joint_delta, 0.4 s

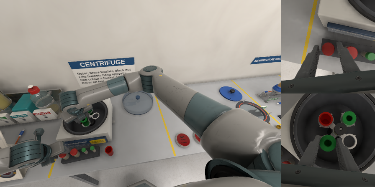R joints 76 -2 -95 91 -124 79 72, 577 187 157, 33 15 -93, 43 -91 0, 41. L joints 67 63 -104 137 38 -76 -85, 440 315 89, 30 6 -95, 20 -98 0, 45. Torso joints 871. Base. Head -18 46. Camera 133 -21 747, 66 -22 -72, -31 -95 0

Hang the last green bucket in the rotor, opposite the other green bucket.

R470498478478470474498490 L496498493493490508503500 T501
